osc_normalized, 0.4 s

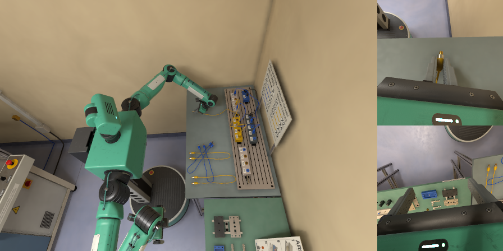R 299 -386 373, 0 0 -100, 0 100 0, 110. L 435 485 43, -66 15 -74, 23 97 0, 14. Base. Camera 527 -484 1298, -10 55 -83, 99 0 -12

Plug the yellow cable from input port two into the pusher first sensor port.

[0.000, 0.000, 0.000, 0.000, 0.000, 0.000, -1.00, 0.215, -0.008, 0.323, -0.070, -0.378, 0.075, 1.00, 0.000, 0.000, 0.000]
